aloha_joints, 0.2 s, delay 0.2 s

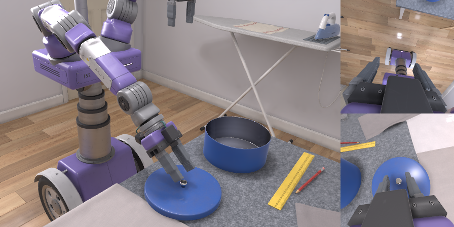R joints 18 75 12 44 -25 15 -14, 771 -272 67, 72 8 -69, 11 -99 0, 45. L joints -19 15 0 100 -20 72 26, 410 127 338, 0 0 -100, 0 -100 0, 94. Torso joints 194. Camera 1152 -788 551, -57 68 -45, 75 66 5
[-0.327, 0.257, -0.008, 1.753, -0.346, 1.264, 0.446, 1.00, 0.317, 1.300, 0.209, 0.769, -0.432, 0.270, -0.239, 0.48, 0.194]

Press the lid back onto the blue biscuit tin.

[-0.327, 0.257, -0.008, 1.753, -0.346, 1.264, 0.446, 1.00, 0.324, 1.339, 0.221, 0.729, -0.432, 0.271, -0.257, 0.48, 0.194]
